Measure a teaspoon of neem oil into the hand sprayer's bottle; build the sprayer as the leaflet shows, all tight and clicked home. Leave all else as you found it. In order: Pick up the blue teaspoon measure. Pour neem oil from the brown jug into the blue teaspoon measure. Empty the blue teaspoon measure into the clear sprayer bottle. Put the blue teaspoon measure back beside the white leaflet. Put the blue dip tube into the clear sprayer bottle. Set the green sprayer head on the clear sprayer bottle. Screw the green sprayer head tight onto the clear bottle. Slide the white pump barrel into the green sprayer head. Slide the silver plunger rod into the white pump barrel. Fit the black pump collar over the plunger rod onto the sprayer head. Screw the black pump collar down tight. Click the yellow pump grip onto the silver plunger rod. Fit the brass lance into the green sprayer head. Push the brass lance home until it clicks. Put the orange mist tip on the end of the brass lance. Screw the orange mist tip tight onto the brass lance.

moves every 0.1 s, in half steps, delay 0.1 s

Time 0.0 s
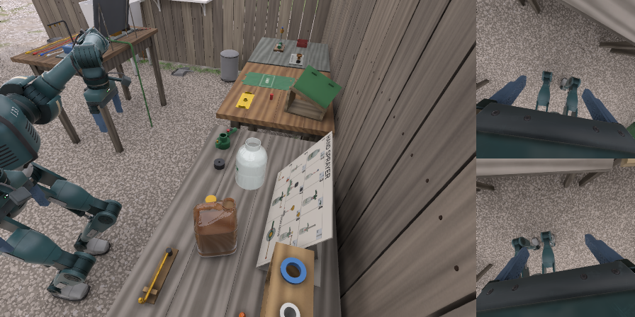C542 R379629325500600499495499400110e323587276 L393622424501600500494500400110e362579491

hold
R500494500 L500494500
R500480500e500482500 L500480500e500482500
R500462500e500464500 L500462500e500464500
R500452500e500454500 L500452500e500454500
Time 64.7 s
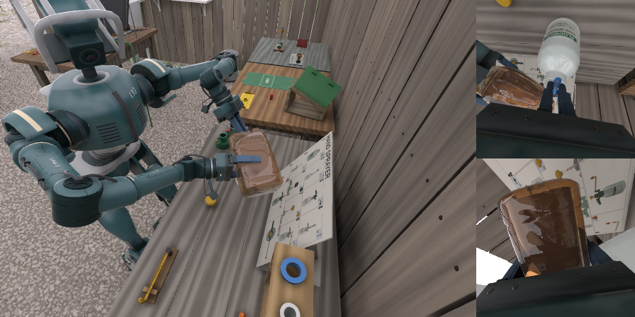C542 R517633386599505515491594533090e421601323 L508631424554579471548500588011e487603512

R500502494519500504500
R502504480524500506500
R506500464527500506500
R506500449530500506500
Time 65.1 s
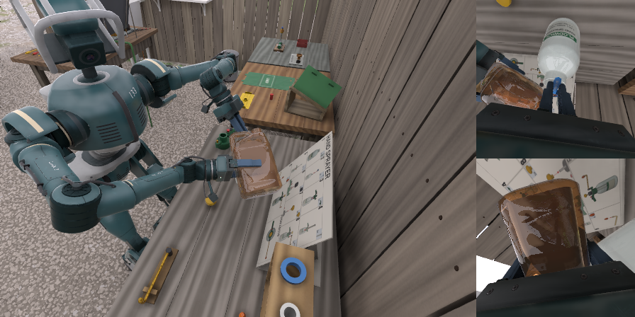C542 R518635385598507516487588545090e419604321 L508631424554579471548500588011e487603512

R502502436534502507500
R486504433539502508500
R466508433543504510500
R444514437546506509500
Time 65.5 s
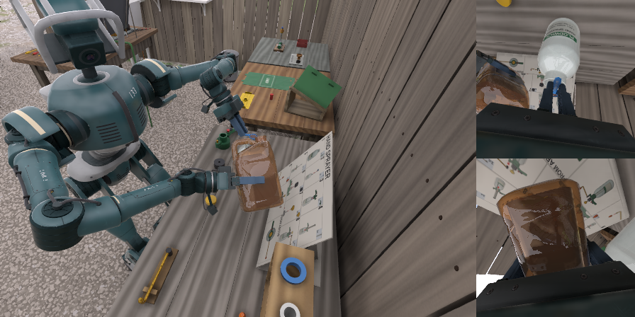C542 R518636372598509518481573566090e411609313 L508631424554579471548500588011e487603512

R428518439548508509500
R423526445550508508500
R424532449548508507500
R432542456547508508500
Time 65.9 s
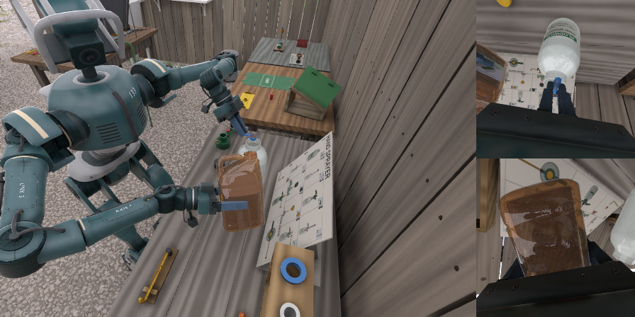C542 R505641359598512516480544588090e394617303 L508631423554579471548500588011e487603512

R440546461544506508500
R452554469540506507500
R464556477533506503500
R477552487524504500500
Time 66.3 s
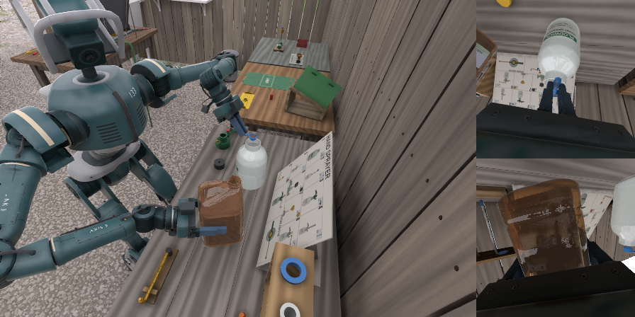C542 R492652350598514516483512598090e377628300 L508631423554579471548500588011e487603512

R487542493514502499500e483532509
R494526497506502500500e495516506
R499512501
R500502500
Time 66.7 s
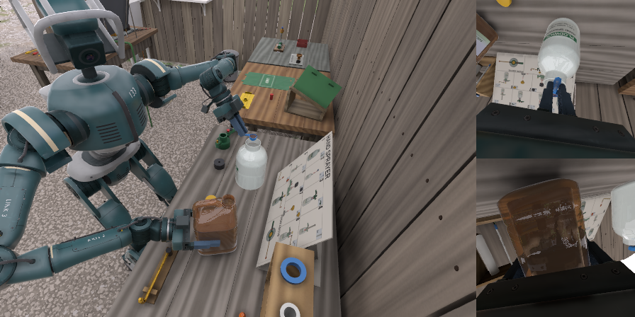C542 R489662348598513515485500599090e372635302 L508631423554579471548500588011e487603512

hold
hold
hold
hold
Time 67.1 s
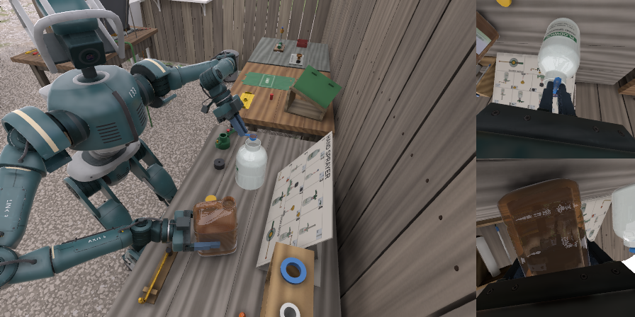C542 R489663348598514515485500599090e372636302 L508631423554579471548500588011e487603512

hold
R500494503501500499500
R500496503
R499502501
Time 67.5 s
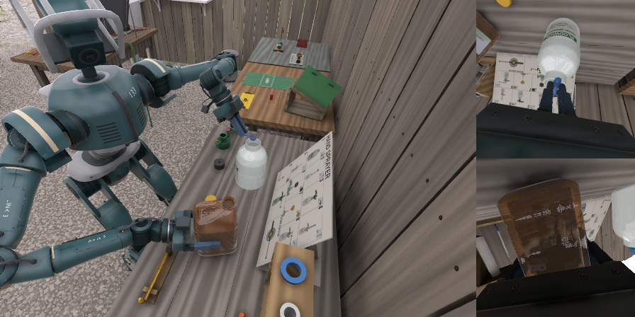C542 R489663348598514515485500599090e372636302 L508631423554579471548500588011e487603512

R497504500
R499504501
R501504501
R499506501
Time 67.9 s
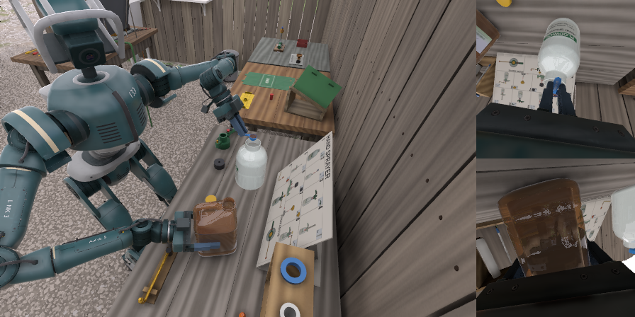C542 R489665348598514515485499599090e372637303 L508631423554579471548500588011e487603512

R497508500
R499496501
hold
hold
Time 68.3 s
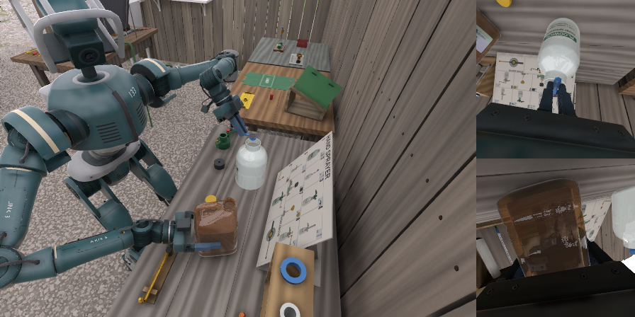C542 R489665348598513515485499599090e372638303 L508631424555579471548500588011e487603512

hold
R499496499
hold
hold
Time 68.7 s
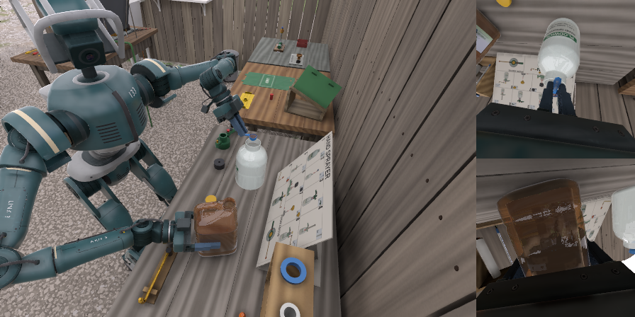C542 R489665348598513515485499599090e372638303 L508631424554579471548500588011e487603512

hold
hold
L499498499497500503500
L499498499492500506500
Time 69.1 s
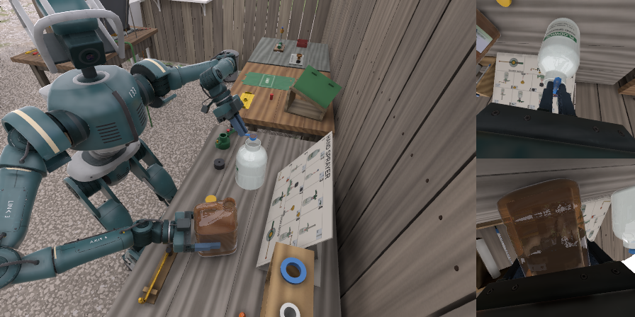C542 R489665348598513515485499599090e372638303 L508631424554579471548500588011e487603512

L499498499486500512500
R500500500500500500520 L497496497481500515500
L496496496477500519500
R494502500 L496496496473500521500
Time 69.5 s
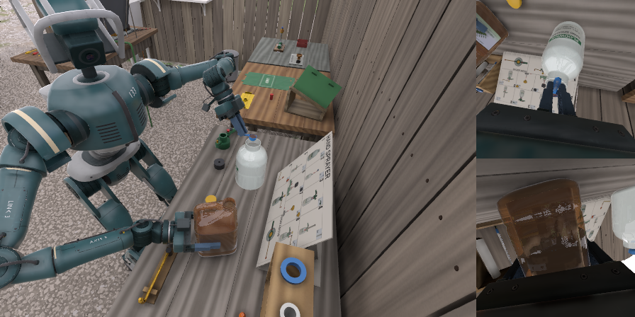C542 R489665348598513515485500599093e372638303 L508630423549580464547511587011e485604516

R487500499 L497496494471500522500
R476494497 L497494494470500524500
R462486494 L497494494470500524500
R449480494 L496494496471500522500
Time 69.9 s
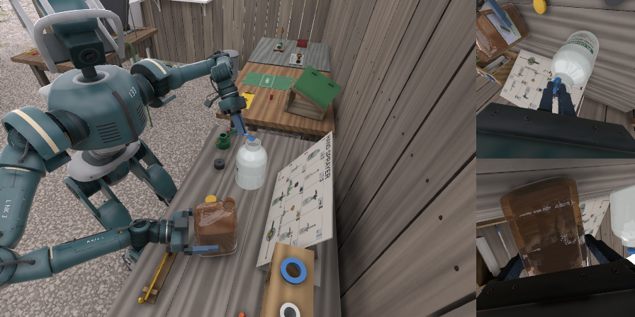C542 R487664348598513515485499599110e370637302 L507630422536577448543536583011e480606523

R437474491 L496494496471500522500
R434470488 L497494497470500524500
R433468487500500503500 L500496497467500527500
R436470484499500504500 L500496500466500528500
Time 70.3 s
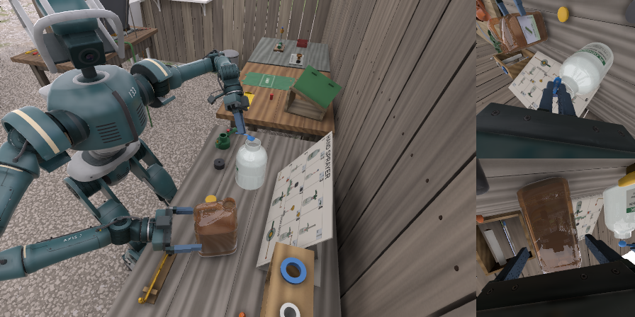C542 R474659345598513515485499599110e358631300 L506629421524569432535559572011e474607529

R435468479498498509500 L501496501460500531500
R438468476499498510500 L503494503456500536500
R445472477499500510500 L506494505452500537500
R455478478499500510500 L507494507451500539500
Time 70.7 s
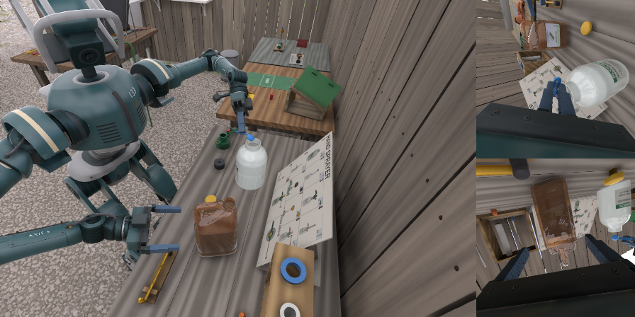C542 R461652341597519516484500599110e343621300 L506628421509551415519583552011e468608534

R470484483499500507500 L507496507453500539500
R480488489499500504500 L507496507455500537500
R488494495 L506496505456500536500
L506494508456500533500
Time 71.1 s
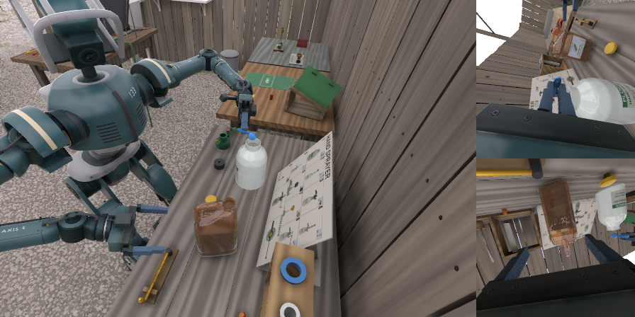C542 R454649338596524515485500599110e334614302 L507627423499521402494598521011e464608537

L507494507463498528500
L507496504473498521500
L503498503483500512500
hold
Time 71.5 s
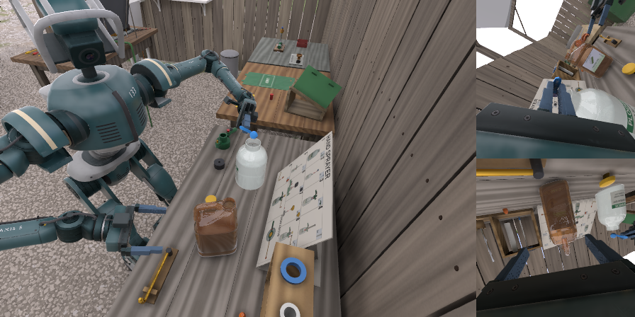C542 R453648337596524515484500599110e333613302 L508626424498495400474597495011e465610536

L499498499499500501500
L499498499
hold
hold
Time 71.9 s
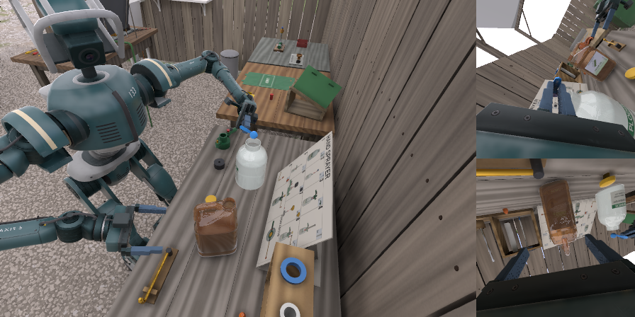C542 R453648337596524515484500599110e333613302 L508626424498491400472596492011e466610536

hold
hold
hold
hold
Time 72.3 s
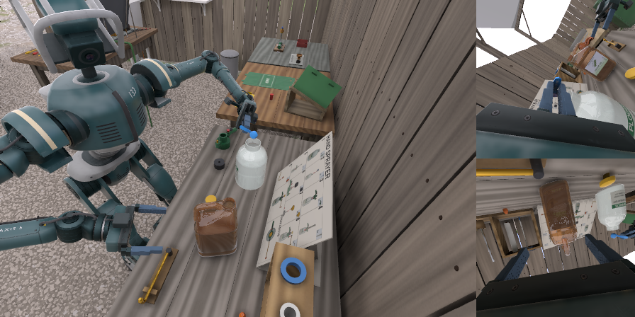C542 R453649337596524515484500599110e333613302 L508626424498491400472596492011e466610536

hold
hold
hold
hold
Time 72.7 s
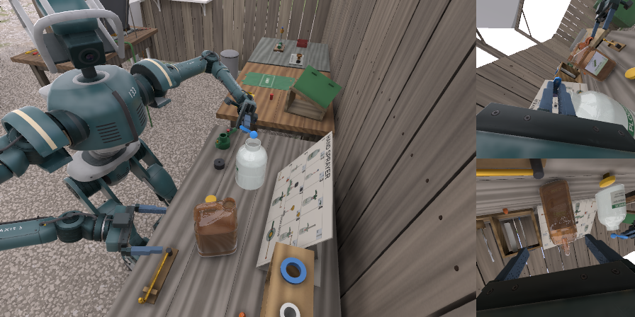C542 R453648337596524515484500599110e333613302 L508626424498491400472596492011e466610536

hold
hold
hold
hold
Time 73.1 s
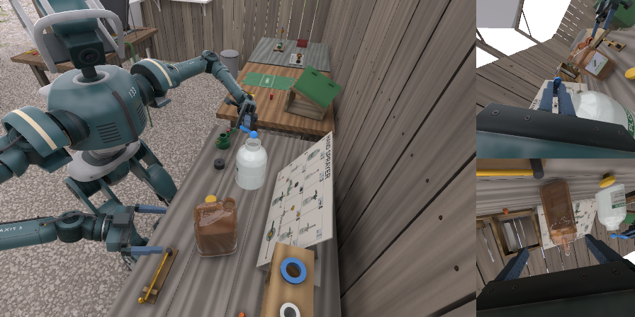C542 R453648337596524515484500599110e333613302 L508626424498491400472596492011e466610536

hold
R501500499 L501502499
R501502499
hold
